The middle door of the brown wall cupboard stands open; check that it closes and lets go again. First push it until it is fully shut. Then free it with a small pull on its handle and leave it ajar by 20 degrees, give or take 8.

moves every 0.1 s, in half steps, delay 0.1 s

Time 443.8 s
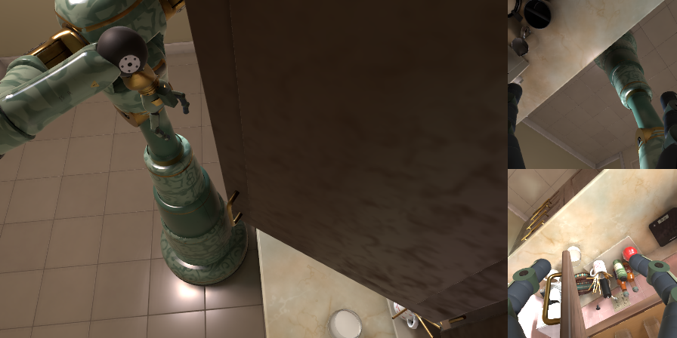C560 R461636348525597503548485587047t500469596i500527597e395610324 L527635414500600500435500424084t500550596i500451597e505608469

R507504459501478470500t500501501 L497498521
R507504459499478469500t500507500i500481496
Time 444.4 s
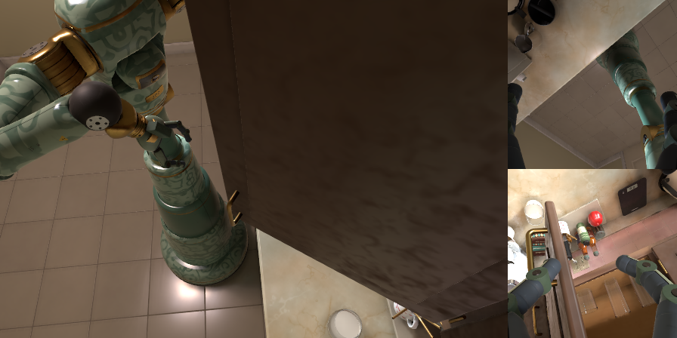C560 R466638335555582513517473595036t500474597i500521596e383622320 L527635417500600500435500424084t500550596i500451597e504610474

R505502465499478469500
R508500464499480469500
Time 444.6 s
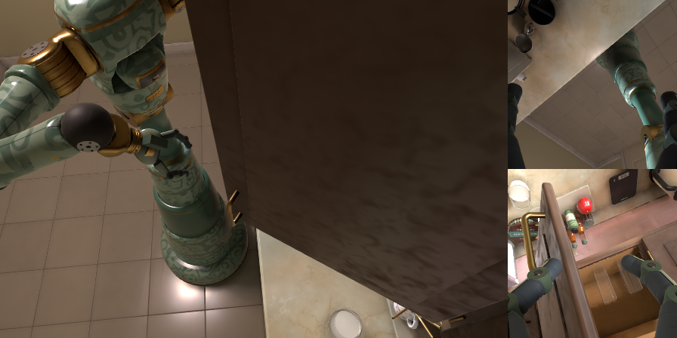C560 R466638330563575519506471596037t500475597i500523596e380625320 L527635417500600500435500424084t500550596i500451597e504610474

R508500464501480470500
R509500467501480470500
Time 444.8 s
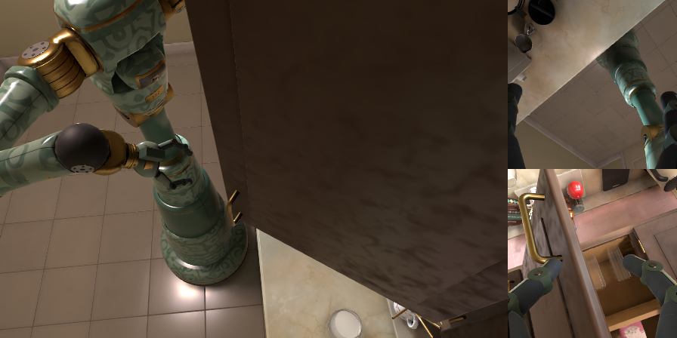C560 R468638326570568524495471596038t500475597i500524596e378628320 L527635417500600500435500424084t500550596i500451597e504610474

R510502469499478469500
R511500470499478469500
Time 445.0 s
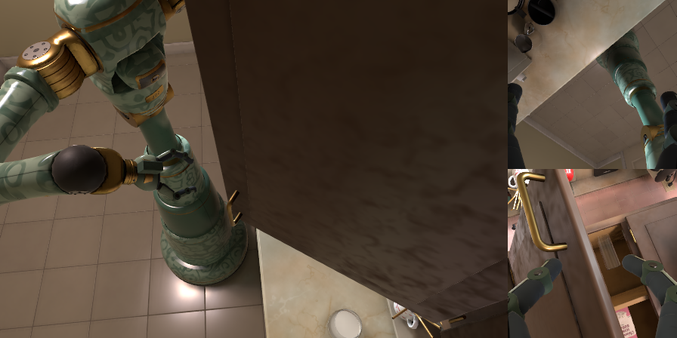C560 R469638322575559530485472595038t500475597i500524596e377631320 L527635417500600500435500424084t500550596i500451597e504610474

R513500471499480469500e512512497
R516500474499480469500e520514496 Le499496497
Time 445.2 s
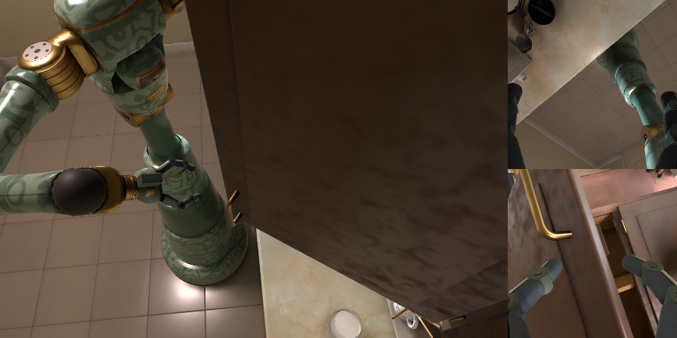C560 R471638319579550536474475593038t500475597i500524596e377633320 L527635417500600500435500424084t500550596i500451597e504610474

R519498478499480469500
R522500479500480467500
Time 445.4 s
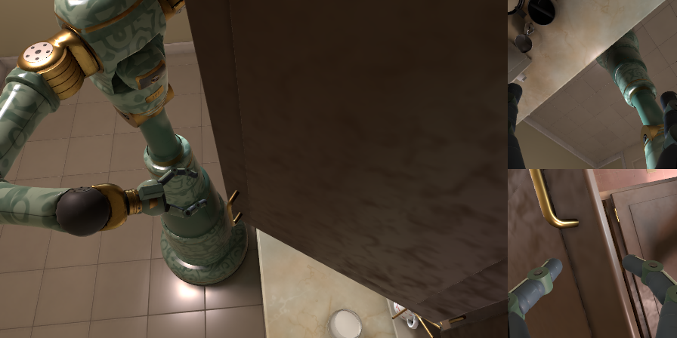C560 R473638316581540542464478591038t500475597i500524596e379635319 L527635417500600500435500424084t500550596i500451597e504610474

R528500482500480467500e549536494
R532500484499480469500e559544496
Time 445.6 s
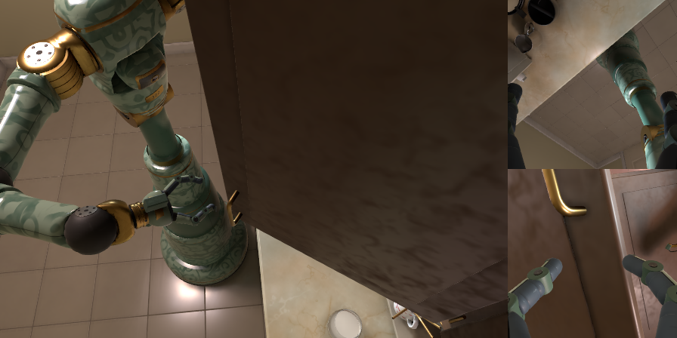C560 R476638314582530548455483588038t500475597i500524596e382637318 L527635417500600500435500424084t500550596i500451597e504610474

R534500489498482471500e564546500
R535500491497484472500e566536504
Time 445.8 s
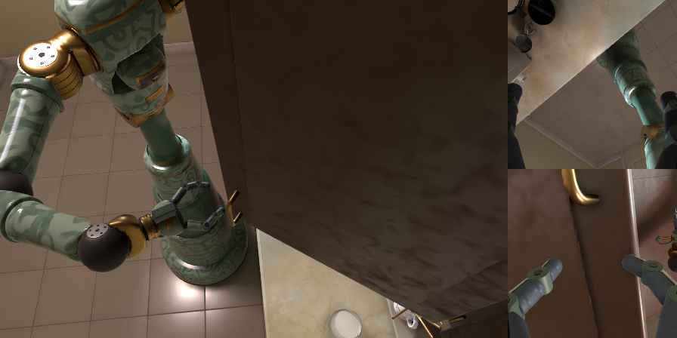C560 R480638312582520554447489584038t500475597i500524596e388642318 L527635417500600500435500424084t500550596i500451597e504610474

R533500495498486475500e566526505
R527500499499490482500e556520508
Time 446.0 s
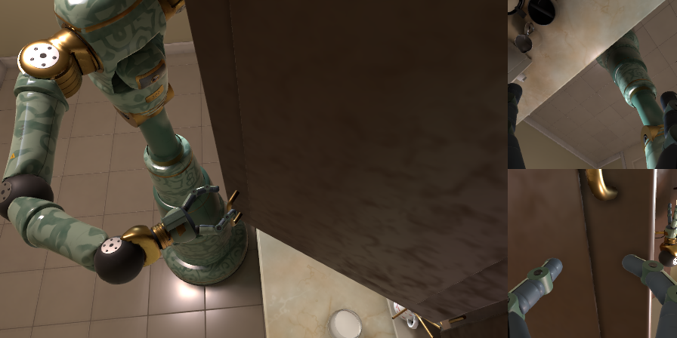C560 R484638311580513559441496581038t500475597i500524596e395646318 L527635417500600500435500424084t500550596i500451597e504610474

R516500503500494489500
hold
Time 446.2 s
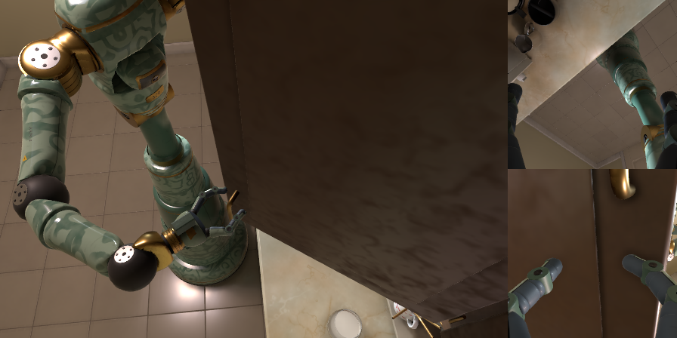C560 R487638310578508561438499579038t500475597i500524596e401649319 L527635417500600500435500424084t500550596i500451597e504610474

hold
hold
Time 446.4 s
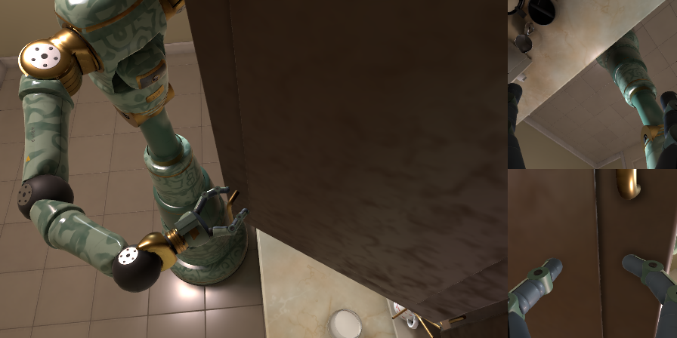C560 R487638311578507562438500578038t500475597i500524596e402649319 L527635417500600500435500424084t500550596i500451597e504610474

L497498501
hold
R496498505
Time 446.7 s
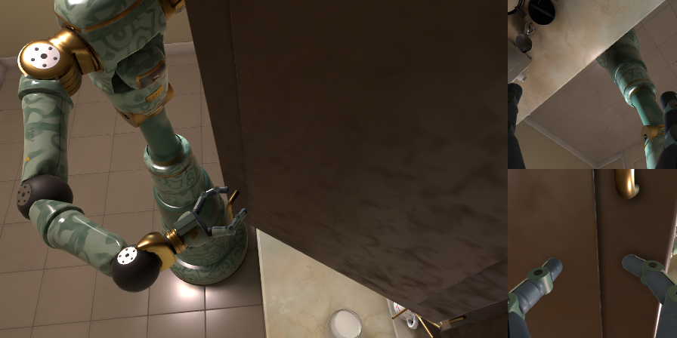C560 R487638311578507562438500578038t500475597i500524596e402649319 L527635417500600500435500424084t500550596i500451597e504610474

hold
hold
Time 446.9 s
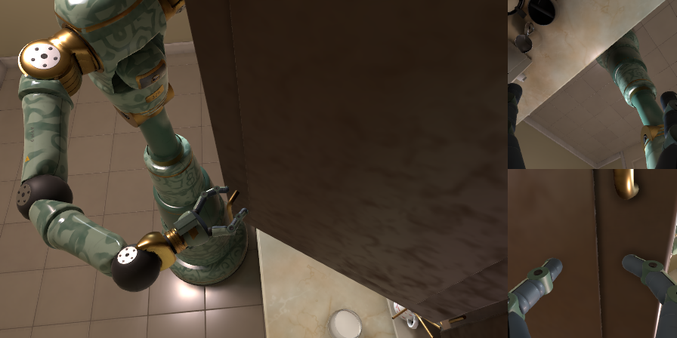C560 R487638311578507562438500578038t500475597i500524596e402649319 L527635417500600500435500424084t500550596i500451597e504610474

R496498505
R502500516500504500500
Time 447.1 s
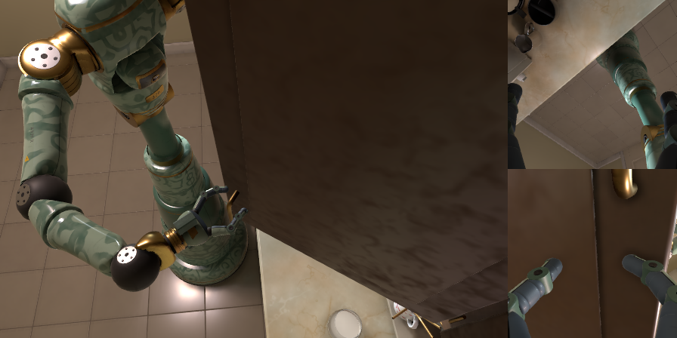C560 R487638311578507562438500578038t500475597i500524596e402649319 L527635417500600500435500424084t500550596i500451597e504610474

R511500529498508499500e497518503
R518498539497512503500e498520504
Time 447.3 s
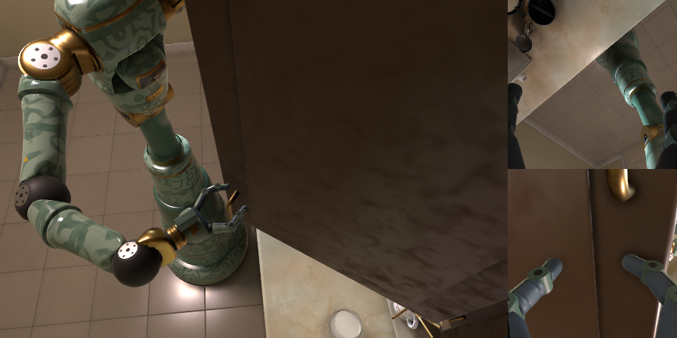C560 R488638313580507560440500580038t500475597i500524596e401650319 L527635417500600500435500424084t500550596i500451597e504610474

R521498545495512506500e501512503
R528498554494514508500e502502501
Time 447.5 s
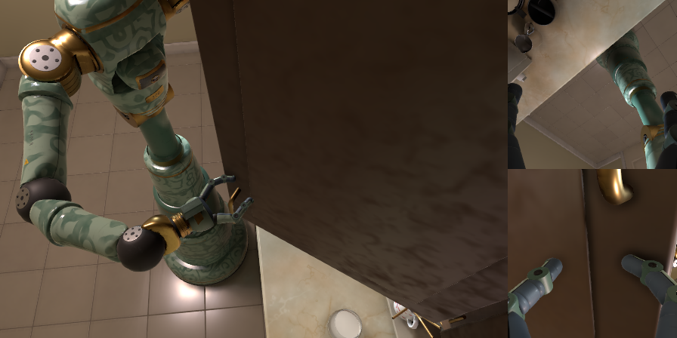C560 R490638317582509556443500582038t500475597i500524596e400652320 L527635417500600500435500424084t500550596i500451597e504610474

R537496565493518510500
R547496572492520514500
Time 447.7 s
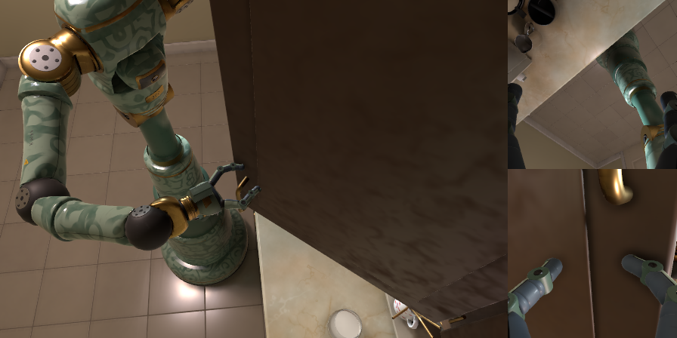C560 R494638323585514551448500586038t500475597i500524596e400653320 L527635417500600500435500424084t500550596i500451597e504610474

R558498576493522515500
R564498577494524513500
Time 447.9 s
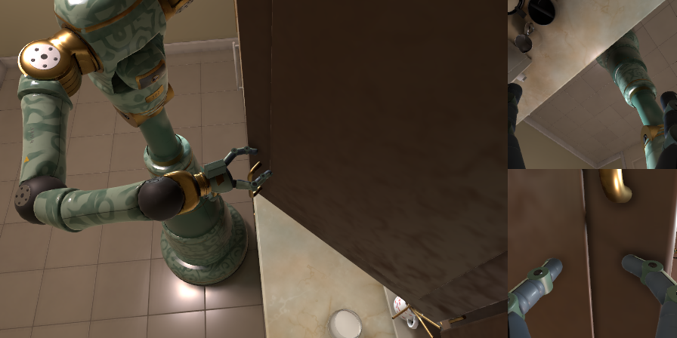C560 R500638331588520544455500589038t500475597i500524596e401650319 L527635417500600500435500424084t500550596i500451597e504610474

R567498574495524511500e555440505
R570498569499524508500
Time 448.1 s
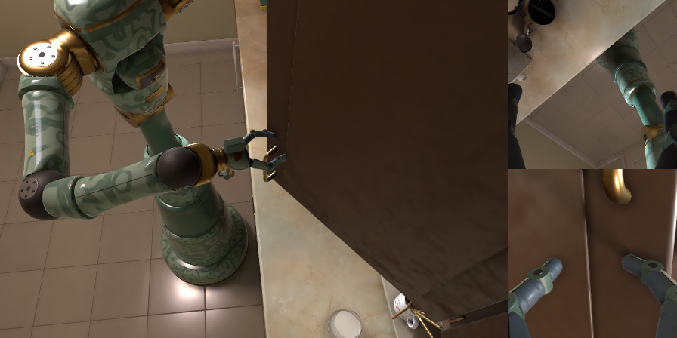C560 R507638339590525535463501593038t500475597i500524596e406645319 L527635417500600500435500424084t500550596i500451597e504610474

R572498563500524504500
R576498561500526500500
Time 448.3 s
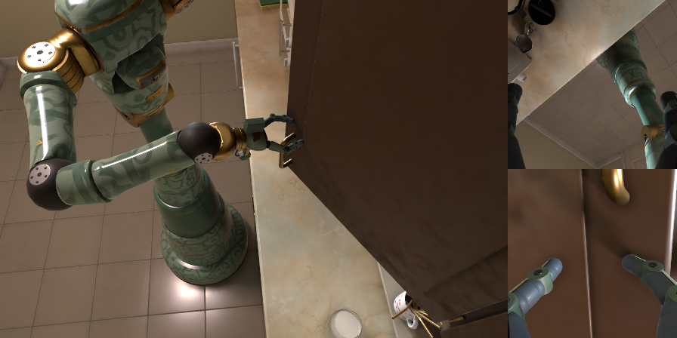C560 R515638346592527527471500596038t500475597i500524596e412638321 L527635417500600500435500424084t500550596i500451597e504610474

R578498555501526498500
R582500548502526495500
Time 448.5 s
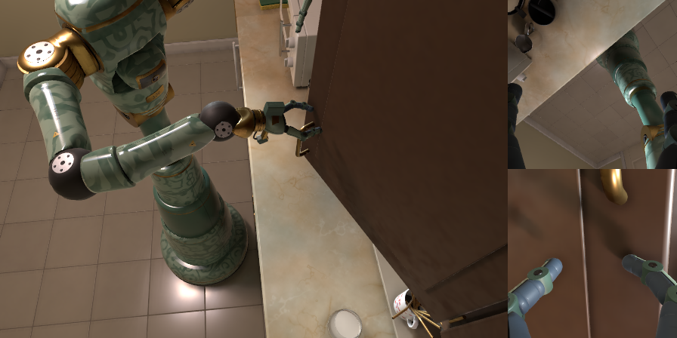C560 R524638352595527519481501598038t500475597i500524596e421636324 L527635417500600500435500424084t500550596i500451597e504610474

R583500544502524490500
R580498536501522487500
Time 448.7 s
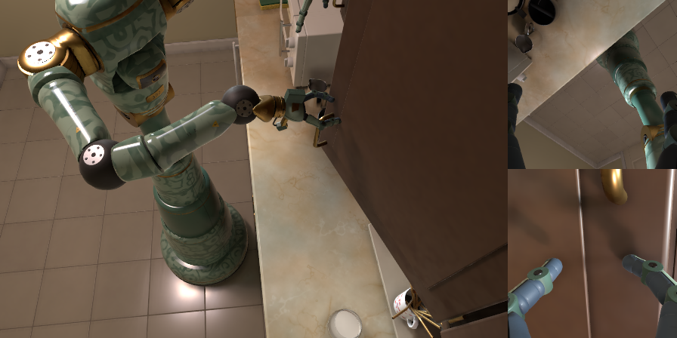C560 R534638358596524510490500599038t500475597i500524596e431638330 L527635418500600500435500424084t500550596i500451597e504610474

R573498528499522487500
R563498522499520488500
